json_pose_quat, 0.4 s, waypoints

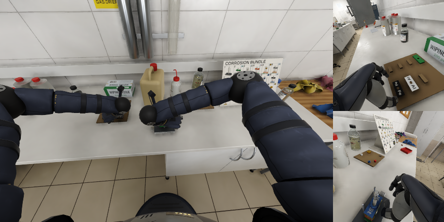R 498 -37 88, 37 6 -93, 16 -99 0, 16, tips 17 25 107, 17 69 108, 6 43 74, -10 40 66, -21 39 59. L 572 293 56, 40 3 -91, 7 -100 0, 39, tips 15 -10 124, 15 -83 125, 6 -44 74, -10 -40 66, -21 -39 59. Base. Camera 131 -2 567, 68 -2 -73, -3 -100 0
{"right": {"position": [0.498, -0.037, 0.088], "rotation": [0.015, -0.978, -0.077, -0.192], "gripper": 0.016, "thumb": [0.017, 0.025, 0.107], "index": [0.017, 0.069, 0.108], "middle": [0.006, 0.043, 0.074], "ring": [-0.010, 0.040, 0.066], "little": [-0.021, 0.039, 0.059]}, "left": {"position": [0.572, 0.293, 0.056], "rotation": [0.007, -0.978, -0.032, -0.207], "gripper": 0.039, "thumb": [0.015, -0.010, 0.124], "index": [0.015, -0.083, 0.125], "middle": [0.006, -0.044, 0.074], "ring": [-0.010, -0.040, 0.066], "little": [-0.021, -0.039, 0.059]}, "base": [0.000, 0.000, 0.000]}

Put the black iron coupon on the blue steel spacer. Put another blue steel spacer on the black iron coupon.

{"right": {"position": [0.551, -0.135, 0.070], "rotation": [0.062, -0.931, -0.313, -0.180], "gripper": 0.015, "thumb": [0.017, 0.026, 0.107], "ring": [-0.010, 0.040, 0.065]}, "left": {"position": [0.574, 0.290, 0.050], "rotation": [0.006, -0.978, -0.032, -0.207], "index": [0.015, -0.084, 0.125], "middle": [0.007, -0.044, 0.073]}}
